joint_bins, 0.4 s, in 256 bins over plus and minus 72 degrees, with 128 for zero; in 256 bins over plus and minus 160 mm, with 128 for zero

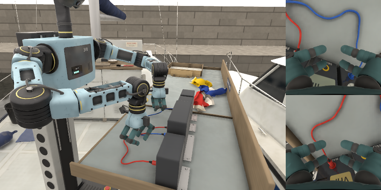R joints 69 46 -76 102 75 -91 -12, 476 -185 75, 1 0 -100, 40 92 0, 26, tips 19 -21 109, 19 21 109, -19 21 109, -19 -21 109. L joints 70 34 -77 97 74 -93 -3, 480 113 75, 2 -1 -100, -44 90 -1, 25, tips 19 21 109, 19 -21 109, -19 -21 109, -19 21 109. Torso joints 713. Base. Camera 680 -744 493, -29 89 -35, 95 32 1

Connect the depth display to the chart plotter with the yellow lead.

127 120 128 146 127 121 195 58 128 128 128 128 128 128 128 128 128 128 128 128 121 170 136 157 136 131 155 58 128 128 128 128 128 128 128 128 128 128 128 128 128 128 128 128
